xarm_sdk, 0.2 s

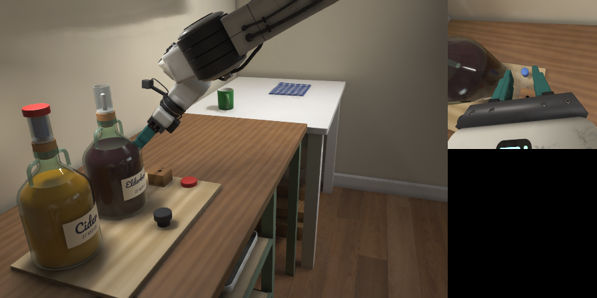R 924 -209 139, 70 10 -71, 13 -99 -1, 41. Base. Camera 522 696 506, 17 -91 -38, -98 -17 -3
arm.set_servo_cartesian([924.2, -209.0, 139.3, -179.4, -44.8, 7.3])
arm.set_gripper_position(367)
base.move(0.0, 0.0, 0.0)

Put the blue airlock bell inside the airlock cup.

arm.set_servo_cartesian([938.2, -206.9, 105.9, -179.7, -44.9, 7.6])
